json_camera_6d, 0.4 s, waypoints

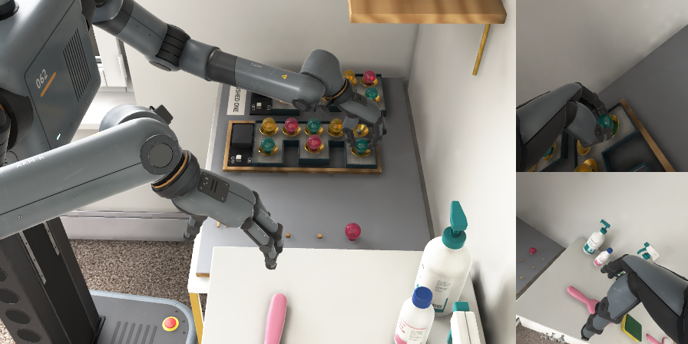R -37 92 870, 2 70 71, 99 9 -12, 96, tips 17 -13 122, 29 106 123, 6 107 125, -18 107 121. L 243 -70 1455, 3 70 72, -100 -1 6, 23, tips 17 -27 123, 25 -66 124, 6 -66 124, -14 -43 56. Camera 1850, -3 -70 -72
{"right": {"position": [-0.037, 0.092, 0.870], "rotation": [0.149, -0.708, 0.691, 0.989, 0.094, -0.116], "gripper": 0.096, "thumb": [0.017, -0.013, 0.122], "index": [0.029, 0.106, 0.123], "middle": [0.006, 0.107, 0.125], "ring": [-0.018, 0.107, 0.121]}, "left": {"position": [0.243, -0.070, 1.455], "rotation": [-0.048, 0.716, -0.696, -0.998, -0.010, 0.058], "gripper": 0.023, "thumb": [0.017, -0.027, 0.123], "index": [0.025, -0.066, 0.124], "middle": [0.006, -0.066, 0.124], "ring": [-0.014, -0.043, 0.056]}}

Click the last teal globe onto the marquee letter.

{"right": {"position": [-0.034, 0.092, 0.871], "rotation": [0.145, -0.707, 0.692, 0.989, 0.093, -0.112], "gripper": 0.096, "thumb": [0.017, -0.013, 0.122], "index": [0.029, 0.106, 0.124], "middle": [0.006, 0.107, 0.125], "ring": [-0.018, 0.107, 0.121]}, "left": {"position": [0.243, -0.058, 1.468], "rotation": [-0.047, 0.715, -0.698, -0.999, -0.016, 0.052], "gripper": 0.008, "thumb": [0.020, -0.049, 0.116], "index": [0.024, -0.054, 0.121], "middle": [0.006, -0.058, 0.120], "ring": [-0.013, -0.042, 0.057]}}
